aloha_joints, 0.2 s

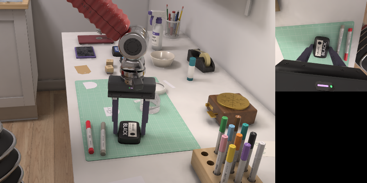R joints 64 45 85 0 50 -96, 305 -575 21, -1 0 -100, -54 84 0, 71. Camera -376 -991 577, 76 44 -47, 53 -85 6
[1.109, 0.783, 1.489, -0.007, 0.870, -1.672, 0.55]

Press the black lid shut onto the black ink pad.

[1.109, 0.781, 1.494, -0.007, 0.867, -1.672, 0.62]
